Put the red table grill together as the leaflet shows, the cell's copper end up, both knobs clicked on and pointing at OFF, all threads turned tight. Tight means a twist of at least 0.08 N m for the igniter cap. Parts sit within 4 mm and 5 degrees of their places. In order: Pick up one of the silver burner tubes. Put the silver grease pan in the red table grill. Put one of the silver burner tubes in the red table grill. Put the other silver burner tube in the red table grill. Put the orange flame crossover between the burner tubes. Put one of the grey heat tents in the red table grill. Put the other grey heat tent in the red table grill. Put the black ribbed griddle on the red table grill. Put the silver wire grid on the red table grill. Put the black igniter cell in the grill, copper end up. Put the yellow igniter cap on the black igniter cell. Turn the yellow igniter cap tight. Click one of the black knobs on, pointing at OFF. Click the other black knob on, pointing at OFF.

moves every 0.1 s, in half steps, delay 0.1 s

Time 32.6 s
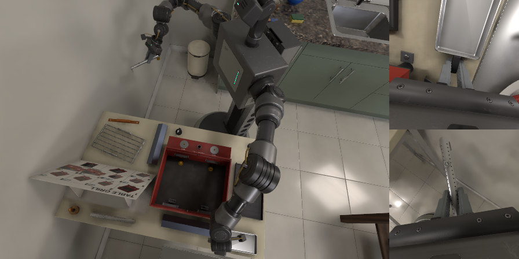C564 R433733481453581465440500580018e479675564 L546755233517598498487500401013e561651286

R500472500e500474500 L500474500e500472500
R500458500e500458500 L500458500e498458500
R502450500e498452500 L502448502e500450502
R500440500e498448500 L500438500e502444502
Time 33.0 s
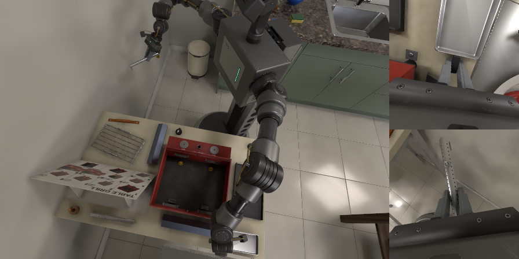C564 R433725481453581465440500580018e479668564 L546748233517599498487500401013e561644286

R500444500e498452500 L500444500e500448502
R500452500e500454500 L500452500e498452500
R502454500e500452500 L500452500e498452500
R500450500e500450500 L500450500e500450500
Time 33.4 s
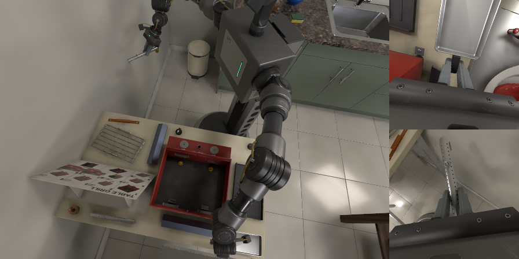C564 R433715481453581465440500580018e479659564 L546738233517599498487500401013e561634286

R500448500e500450500 L500448500e500450500
R500450502e500450500 L502450502e500450500
R502452502e500450500 L502450500e498450500
R502450500e500450500 L500450500e498450502
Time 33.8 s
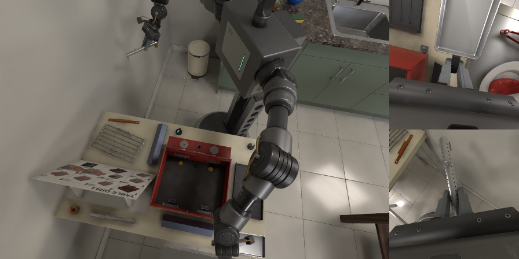C564 R433705481453581465440500580018e479649564 L546728233517599498487500401013e561624286

R500454500e500452500 L500454500e498454500
R500462500e502456500 L500464500e498460500
R500478500e502470502 L502478500
hold
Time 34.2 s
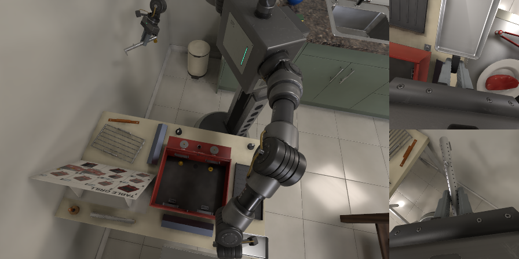C564 R433697481453581465440500580018e479640564 L546720233517599498487500401013e561616286

hold
hold
hold
hold
L503494510498510498500
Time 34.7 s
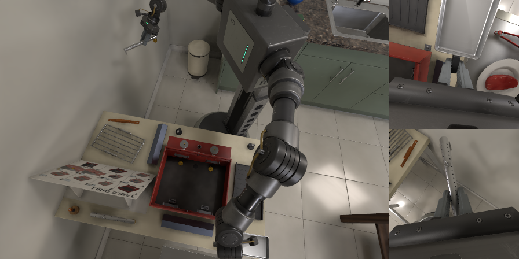C564 R433698481453581465440500580018e479640564 L546720233517599498487500401013e561616285

L505490521497524494500
L508482533497540490500
L509478543496554487500
L511474554496566487500e505436521
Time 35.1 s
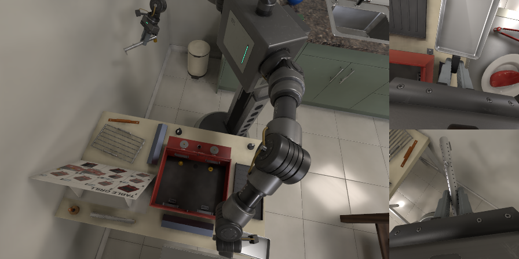C564 R433698481453581465440500580018e479640564 L547718238520598492468499405013e560608288

L513472558494572485500e524440517
L515470560492574485500e543448509
L511470560488576486500e545452508
R502498500 L511472560487576488500e550458506
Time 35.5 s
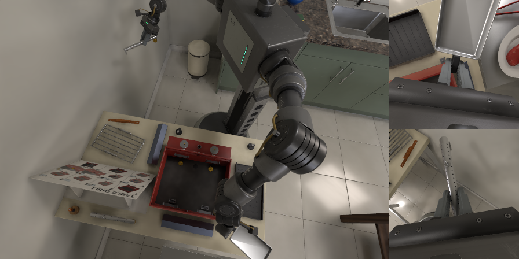C564 R433698481453581465440500580018e479640564 L549713249521595476426499433013e567597290

L507472559487578490500e550462506
L505470559485578494500
L505470561484578496500
L502474563484576498500
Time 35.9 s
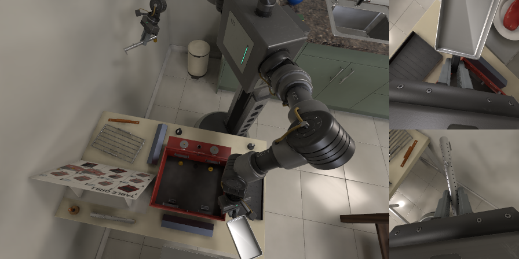C564 R433698481453581465440500580018e479640564 L550707261508590458402499480013e577590292

L501476561484576500500
L497480558484576502500
L495486556483576504500
L490494549485570506500
